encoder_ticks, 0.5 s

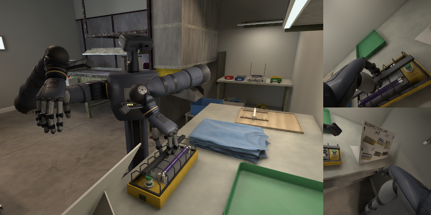R joints 89 49 -51 103 -112 103 -137, 556 -254 232, 0 0 -100, 100 0 0, 96, tips 15 -12 123, 21 106 124, 4 106 125, -13 107 122, -28 104 102. L joints 109 11 -105 82 76 -99 114, 602 64 103, 0 2 -100, -67 -74 -1, 11, tips 15 -33 124, 24 -59 126, 6 -59 125, -10 -43 56, -22 -42 51. Torso joints 549. Base. Camera 1162 -51 444, -94 18 -30, 19 98 -2
3059,2602,1467,3216,772,3217,490,96,15,-12,123,21,106,124,4,106,125,-13,107,122,-28,104,102,3293,2176,851,2982,2918,927,3346,11,15,-33,124,24,-59,126,6,-59,125,-10,-43,56,-22,-42,51,549,0,0,2048

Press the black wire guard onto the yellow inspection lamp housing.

3059,2602,1467,3216,772,3216,490,96,15,-12,123,21,106,124,4,106,125,-13,107,122,-28,104,102,3294,2176,852,2981,2918,926,3345,22,15,-27,125,23,-66,126,6,-65,125,-10,-42,58,-21,-41,52,549,0,0,2048
